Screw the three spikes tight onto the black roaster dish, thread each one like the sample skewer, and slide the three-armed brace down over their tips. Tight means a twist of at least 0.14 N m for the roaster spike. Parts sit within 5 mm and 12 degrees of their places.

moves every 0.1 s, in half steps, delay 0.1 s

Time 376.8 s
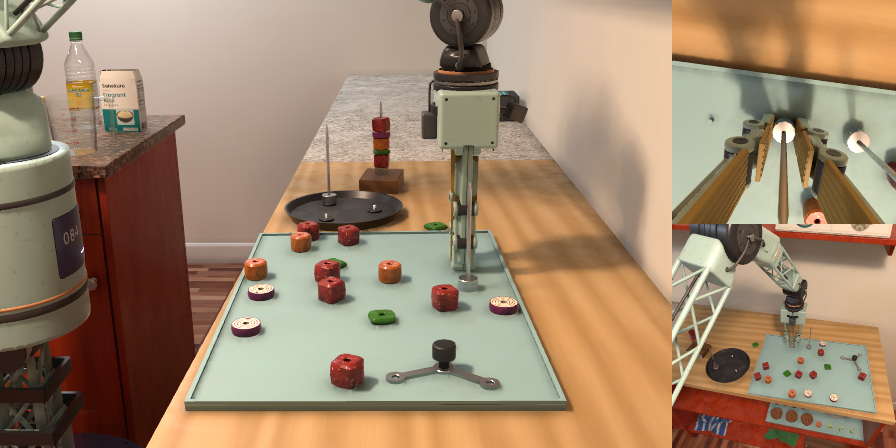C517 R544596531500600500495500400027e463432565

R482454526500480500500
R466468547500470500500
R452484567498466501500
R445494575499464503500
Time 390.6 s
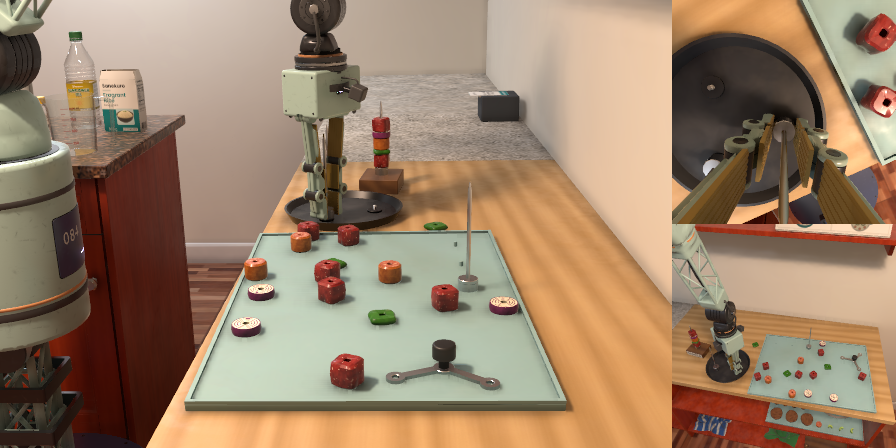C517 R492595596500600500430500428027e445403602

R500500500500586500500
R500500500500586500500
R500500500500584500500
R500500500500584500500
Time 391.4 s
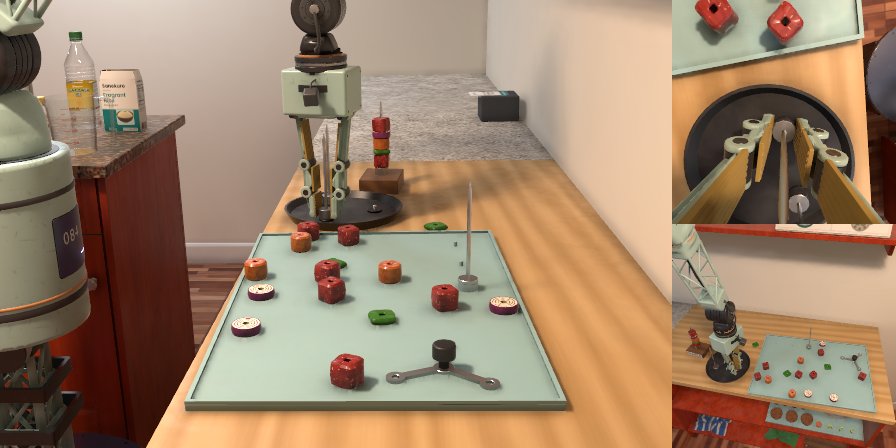C517 R492595596500600500410500543027e445403602

R500500500500586500500
R500500500500586500500
R500500500500584500500
R500500500500584500510
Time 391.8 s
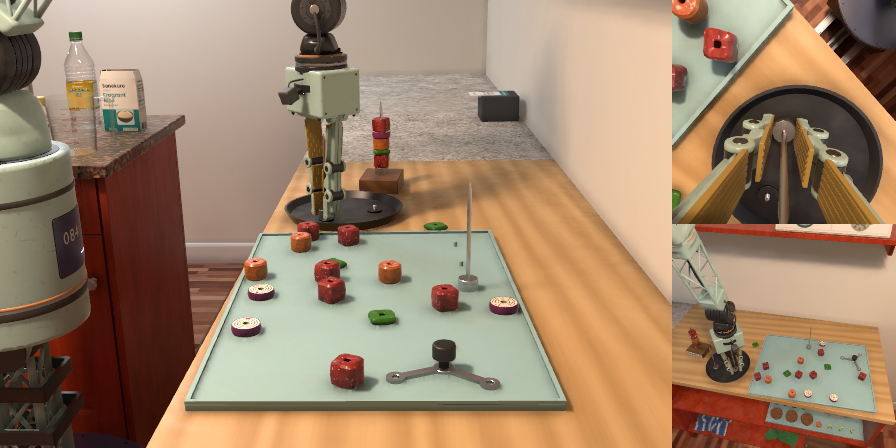C517 R492595596500600500452500588027e445403602

R500500500500562500500
R500500500500530500500
hold
hold
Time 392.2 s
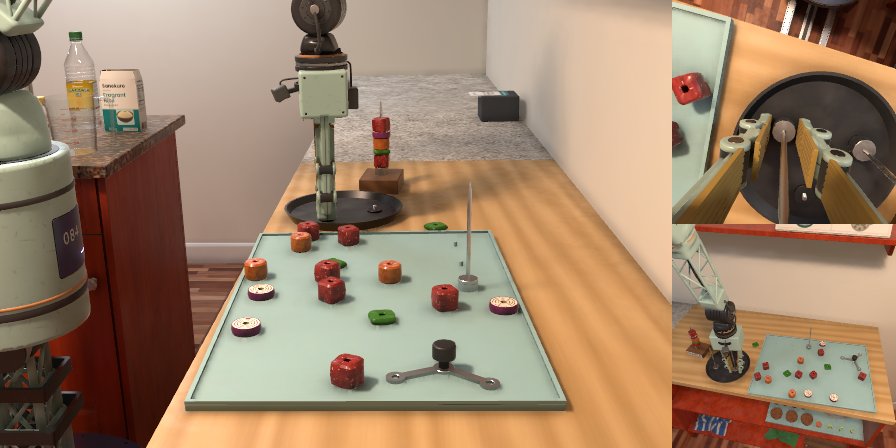C517 R492595596500600500494500600037e445403602

R500500500500476500500
R500500500500444500500
R500500500500422500500
R500500500500416500500
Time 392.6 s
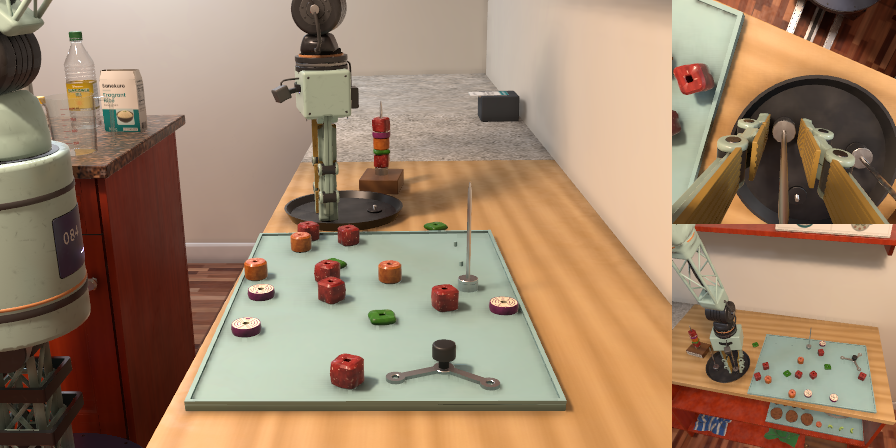C517 R492595596500600500476500597037e445403602

R500500500500414500500
R500500500500414500500
R498500501500416500500
R498500501500416500500
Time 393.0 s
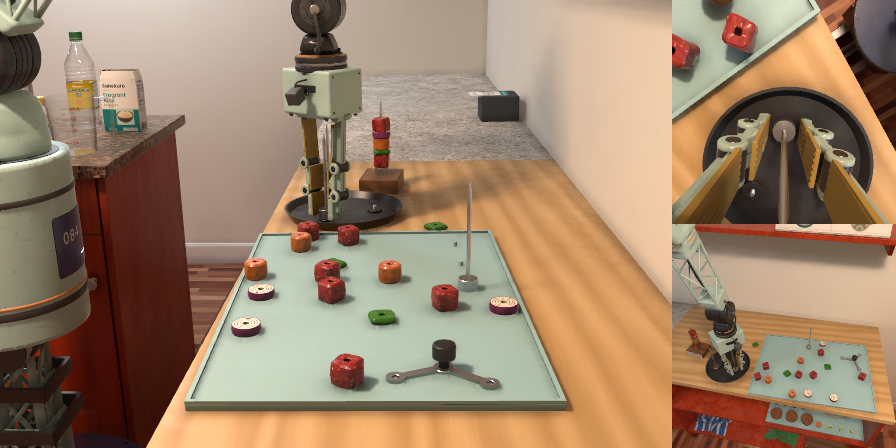C517 R492595596500600500424500565037e445403602

R500500500500416500500
R499500498500416500500
R499500498501416502500
R500500500500416500500
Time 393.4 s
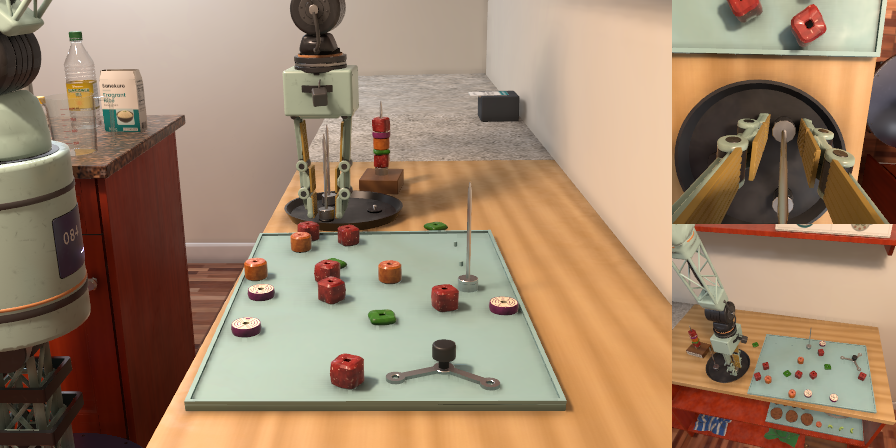C517 R492595596500600500400500509037e445403602

R503500501500416500500
R500500500500416500500
R500500500500414500500
R500500500500414500500
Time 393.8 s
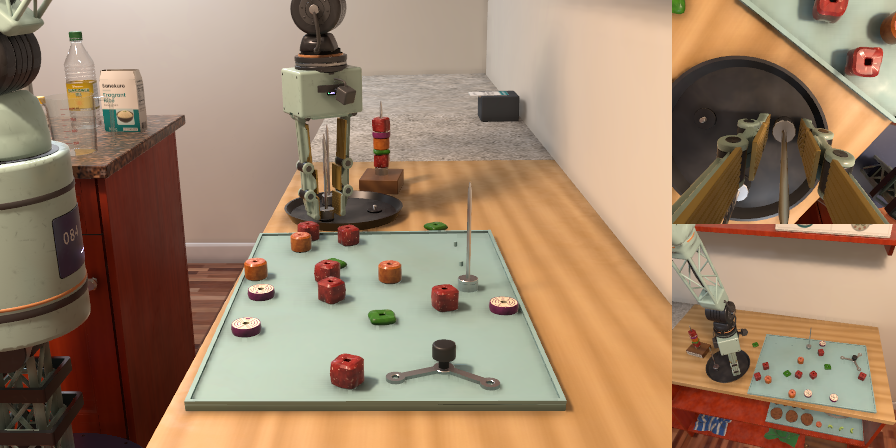C517 R492595596500600500414500449037e445403602

R500500500500416500500
R500500500500416500500
R500500500500416500500
R500500500500416500500
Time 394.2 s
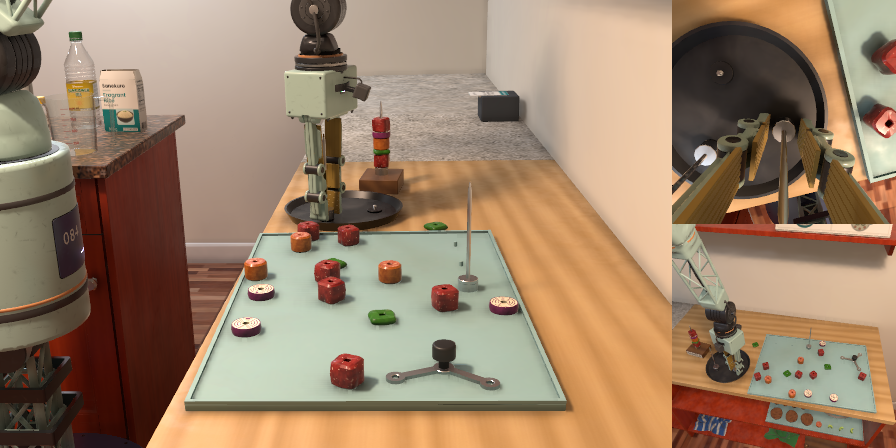C517 R492595596500600500460500408037e445403602

R500500500500416500500
R500500500500416500500
R500500500500416500500
R500500500500416500500
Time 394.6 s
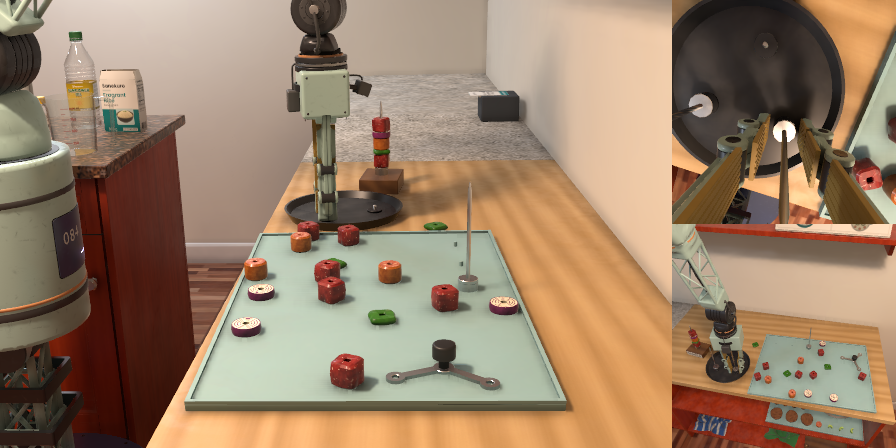C517 R492595596500600500521500402037e445403602

R500500500500416500500
R500500500500416500500
R500500500500416500500
R500500500500416500500
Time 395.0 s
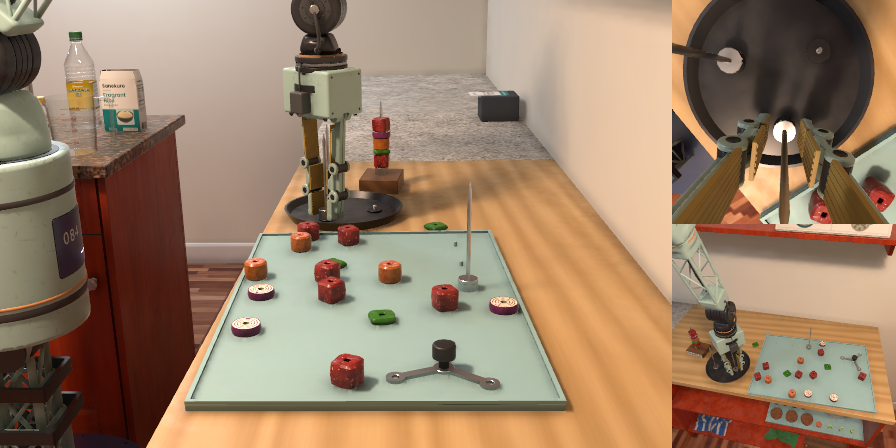C517 R492595596500600500574500432037e445403602

R500500500500416500500
R500500500500414500500
R500500500500416500500
R500500500500416500500
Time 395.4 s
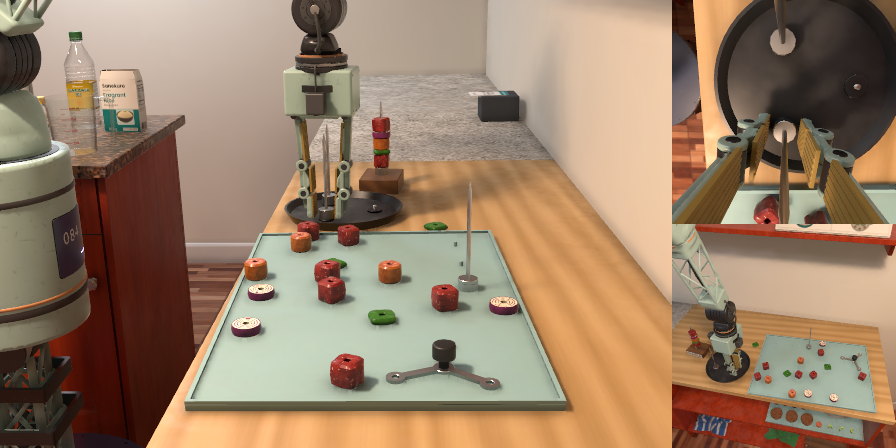C517 R492595596500600500599500488037e445403602

R500500500500416500500
R500500500500416500500
R500500500500416500500
R500500500500416500500
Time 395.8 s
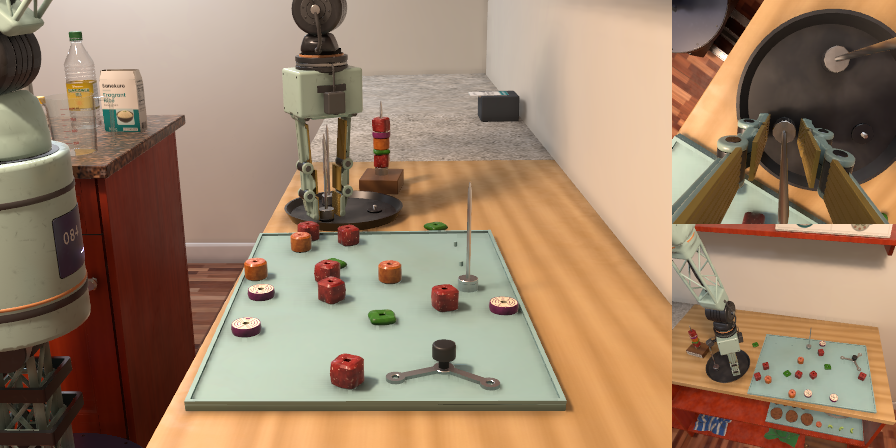C517 R492595596500600500588501548037e445403602

R500500500500426500500
R500500500500456500500
hold
hold
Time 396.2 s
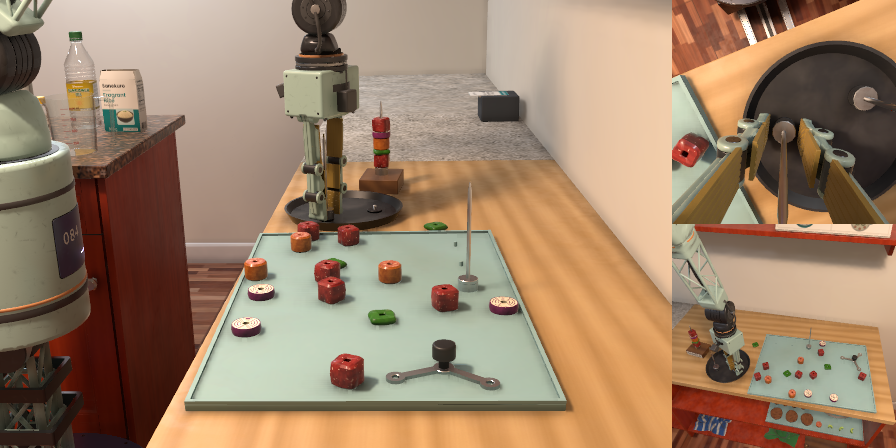C517 R492595596500600500554501584037e445403602

R500500500500502500463
hold
hold
hold
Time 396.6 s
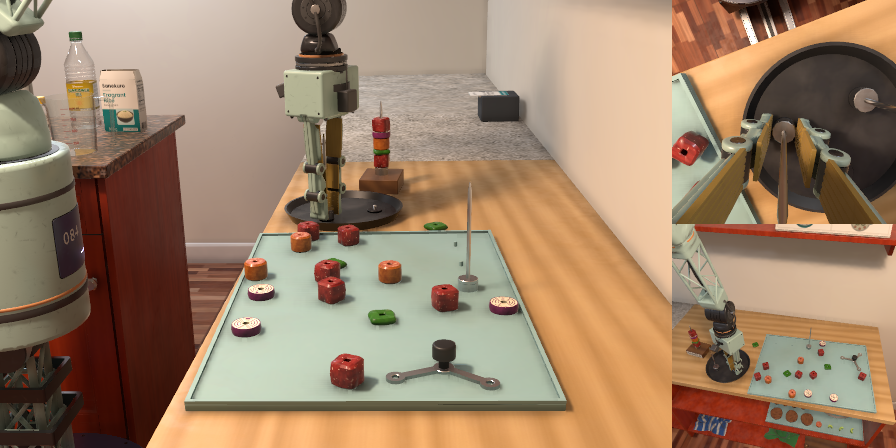C517 R492595596500600500554501584027e445403602

hold
hold
R500500500500534500500
R500500500500568500500
R500500500500584500500
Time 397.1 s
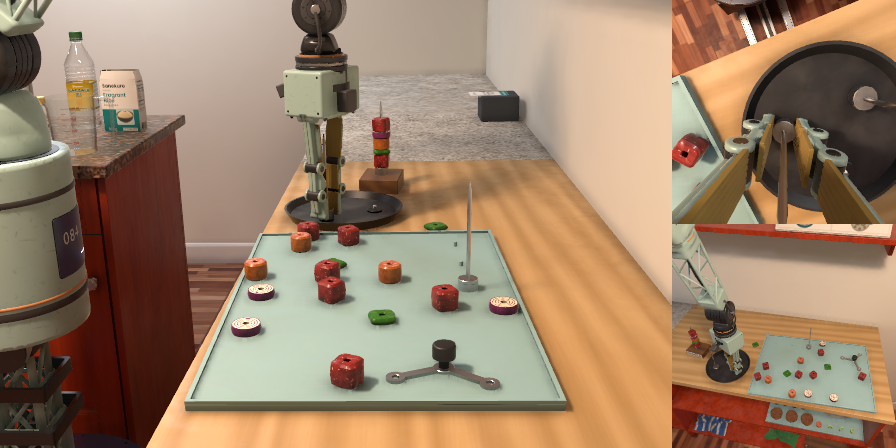C517 R492595596500600500561501579026e445403602

R499500498500584500500
R499500498500584500500
R499500498499584498500
R499500498499586498500
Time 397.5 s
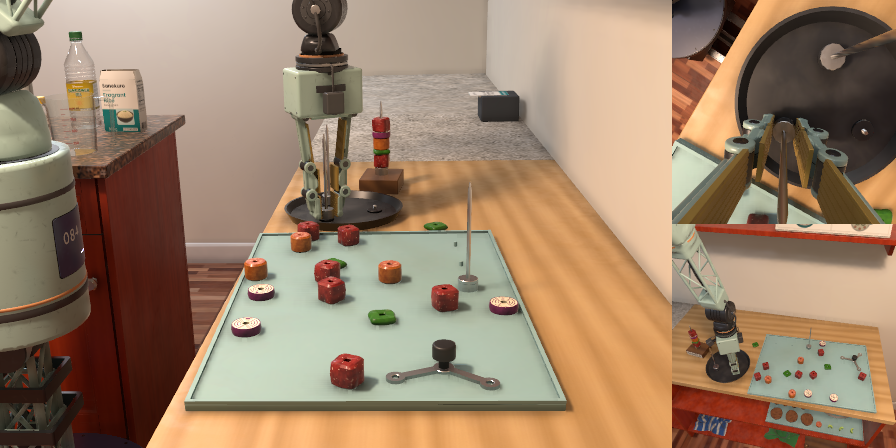C517 R492595596499600500595500530026e445403602

R499500498500586500500
R499500498500584500500
R499500498500584500500
R499500498500584500500
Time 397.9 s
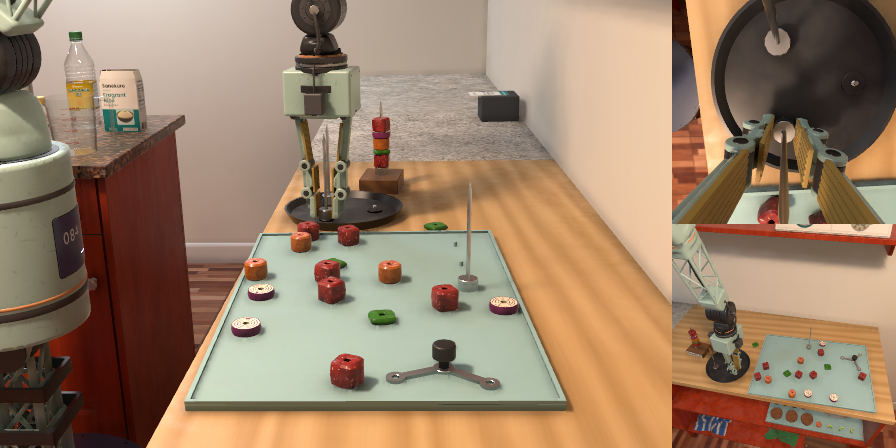C517 R492596596500600500595500468026e445403602

R499500498500586500500
R499500498498586501500
R497500499498584501500
R498500501500584500500
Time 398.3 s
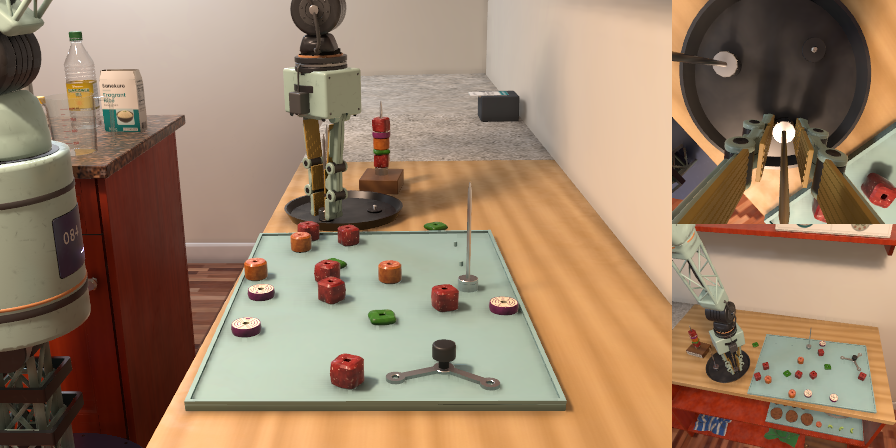C517 R492596596500600500558500419026e445403602

R497500499500584500500
R497500499500586500500
R497500499500584500500
R498500501500584500500
